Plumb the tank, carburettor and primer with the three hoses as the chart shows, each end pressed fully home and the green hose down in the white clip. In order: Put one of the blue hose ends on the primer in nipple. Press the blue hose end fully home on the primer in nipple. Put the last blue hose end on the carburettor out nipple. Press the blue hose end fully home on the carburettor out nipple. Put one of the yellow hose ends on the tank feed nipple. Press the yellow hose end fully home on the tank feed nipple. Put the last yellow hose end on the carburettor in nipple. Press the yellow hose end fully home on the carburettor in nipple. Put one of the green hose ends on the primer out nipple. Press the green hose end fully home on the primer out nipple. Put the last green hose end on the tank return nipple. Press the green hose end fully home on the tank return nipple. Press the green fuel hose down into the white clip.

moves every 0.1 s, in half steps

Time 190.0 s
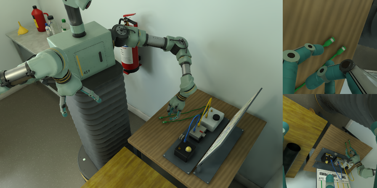C544 R430654407508596526562475574142t500418647i571541647m429541647e359614378 L532758470456589491412455486031t500471602i519490646m482489647e549678540

hold
hold
L496498501
L496498501502500501500
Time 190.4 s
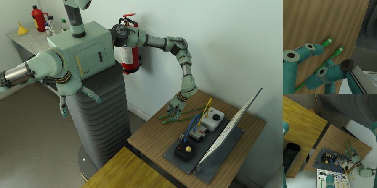C544 R430654407508596526562475574142t500418647i571541647m429541647e359614378 L531758470453588491413453485032t500471602i519490646m482489647e548678540

hold
hold
L496502501
L492510500
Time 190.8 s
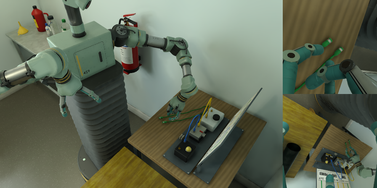C544 R430654407508596526562475574142t500418647i571541647m429541647e359614378 L531758470453588492413452485032t500471602i519490646m482489647e548679540

L484524498500502500500
L481534495500504500500
L479538494
L479536492
